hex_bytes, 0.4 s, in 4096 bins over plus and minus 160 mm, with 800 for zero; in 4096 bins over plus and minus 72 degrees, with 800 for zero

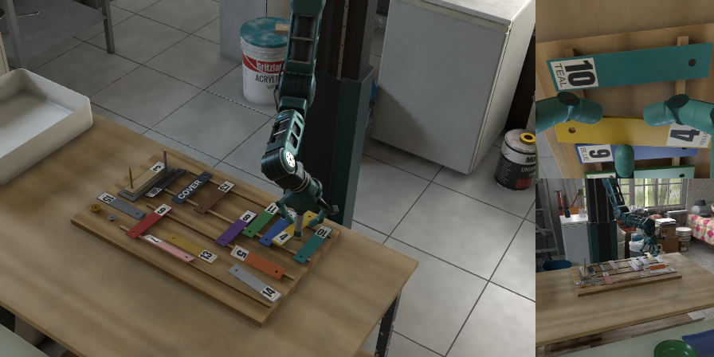R 122 1275 1342, 0 100 1, -94 0 -35, 42, tips 0 -31 137, 24 14 136, -25 15 136. Base. Camera 1326, 2 64 77, 100 -3 0

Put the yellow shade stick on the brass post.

6FC8BB44B801808A8BD09800800800800800800800800800800800800
